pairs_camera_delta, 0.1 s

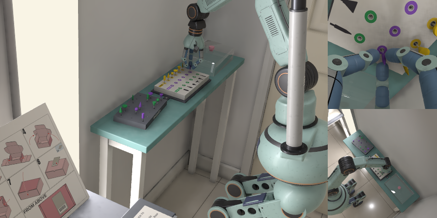R 121 -196 2032, -9 87 49, -88 -30 36, 10, tips 0 -13 146, 12 7 146, -11 6 146. Base. Camera 872, 9 -87 -49

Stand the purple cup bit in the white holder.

position x=-1 y=-13 z=-12 grip=+10 thumb thumb_x=+0 thumb_y=-6 thumb_z=+0 index index_x=+4 index_y=+2 index_z=+0 middle middle_x=-5 middle_y=+3 middle_z=+0
